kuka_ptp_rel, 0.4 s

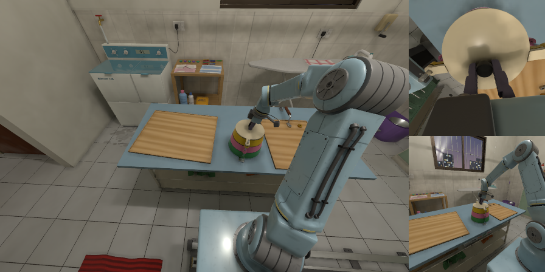R joints 26 28 24 105 -16 56 -93, 546 -33 178, 4 17 -98, 97 -26 -1, 25. Torso joints 469. Base. Camera 19 188 675, 67 3 -74, 4 -100 0

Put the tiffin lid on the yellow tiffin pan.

GRIP(34.9)
